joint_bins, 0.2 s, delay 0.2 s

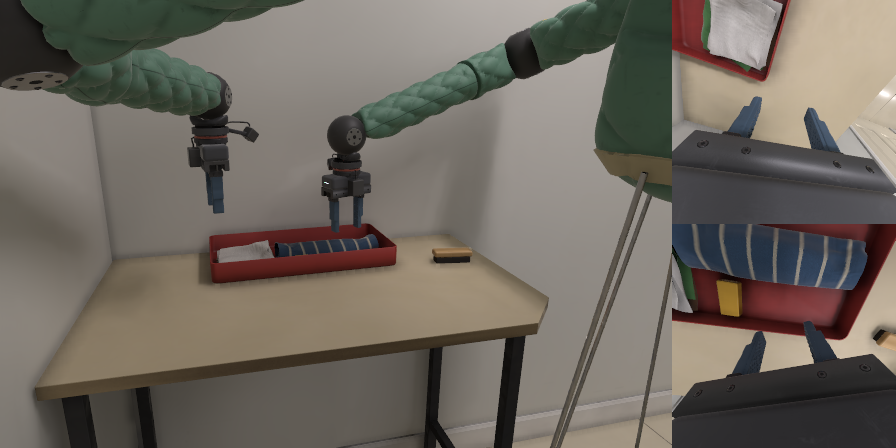R joints 78 26 -106 95 76 -70 77, 743 -12 107, 0 0 -100, -7 -100 0, 54. L joints 69 49 -82 96 74 -83 -60, 806 285 195, 1 0 -100, -95 31 -1, 61. Torso joints 866. Base. Camera -55 697 417, 73 -62 -28, -65 -76 0

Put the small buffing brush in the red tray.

129 136 126 137 125 129 111 126 128 128 128 128 128 128 128 140 128 128 128 128
